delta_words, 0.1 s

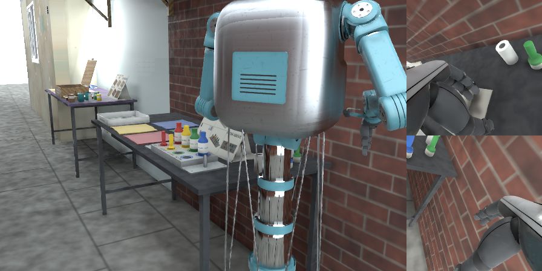R 596 352 1331, 0 100 0, 40 0 91, 96, tips 15 -12 123, 21 106 124, 4 106 125. L 285 350 1702, -1 100 0, -19 -1 -98, 48, tips 15 -16 125, 22 -78 125, 4 -78 126. Base. Camera 532, 0 22 98, 100 0 0

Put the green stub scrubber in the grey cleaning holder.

R right 0 L right 44 down 3 away 16 cw 3 tipright 1 close 1t500500500 B500500500
